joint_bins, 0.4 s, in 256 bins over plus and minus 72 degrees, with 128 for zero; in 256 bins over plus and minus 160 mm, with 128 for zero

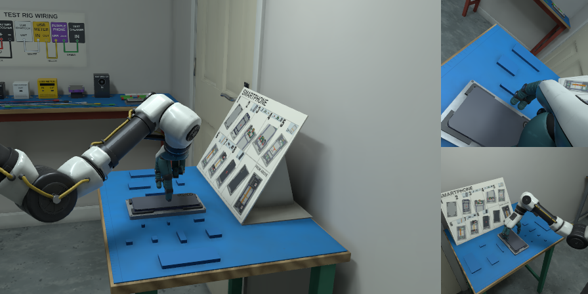R joints 41 7 83 39 -99 -50, 583 -189 52, 0 0 -100, 50 86 0, 68, tips 14 6 125, 24 88 125, 6 88 125, -10 40 66, -22 39 60. Torso joints 321. Base. Camera -106 -987 480, 71 64 -28, 68 -74 4

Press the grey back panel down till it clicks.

139 129 137 132 111 140 212 128 128 128 128 128 128 128 128 128 128 128 128 128 128 128 128 128 128 128
